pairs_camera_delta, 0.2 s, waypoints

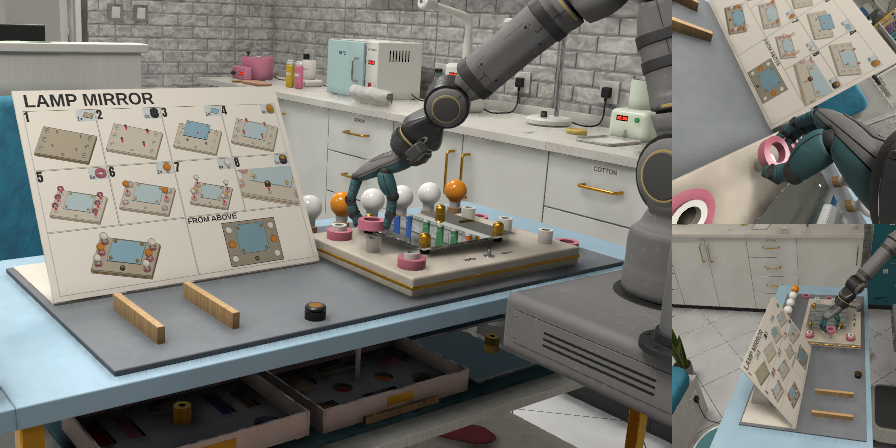R 53 -7 1288, -4 97 25, -87 -16 47, 32, tips 13 13 105, 21 58 106, 6 58 105. Base. Camera 1234, 4 -97 -24

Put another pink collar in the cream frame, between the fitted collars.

position x=+5 y=+10 z=+7 rotation rx=+0.0 ry=+0.0 rz=-0.3 grip=-14 thumb thumb_x=+2 thumb_y=+15 thumb_z=-2 index index_x=-2 index_y=-9 index_z=-2 middle middle_x=+0 middle_y=-5 middle_z=-2 | base forward=+1 left=+0 turn_left=+0.0
